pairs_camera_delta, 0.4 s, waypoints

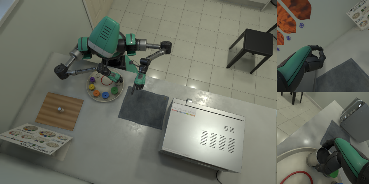R -187 -105 1589, 2 37 93, 97 22 -11, 50, tips 15 13 124, 23 78 125, 6 77 125, -10 43 56, -22 42 50. L -17 -19 1387, -13 74 66, 26 -62 74, 0, tips 33 -78 95, 29 -110 121, 5 -40 64, -10 -38 59, -22 -38 54. Base. Camera 1522, 0 -36 -93

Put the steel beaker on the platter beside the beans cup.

R: position x=+0 y=+1 z=+3 grip=-21 thumb thumb_x=+0 thumb_y=+7 thumb_z=-1 index index_x=+0 index_y=-3 index_z=+0 middle middle_x=+0 middle_y=-5 middle_z=-1 ring ring_x=+0 ring_y=+0 ring_z=+0 little little_x=+1 little_y=+0 little_z=+0 | L: position x=+0 y=+0 z=+0 thumb thumb_x=+0 thumb_y=+0 thumb_z=+1 index index_x=+0 index_y=+0 index_z=+0 middle middle_x=+0 middle_y=+0 middle_z=+0 ring ring_x=+0 ring_y=+0 ring_z=+0 little little_x=+0 little_y=+0 little_z=+0 | base forward=+0 left=+0 turn_left=+0.0
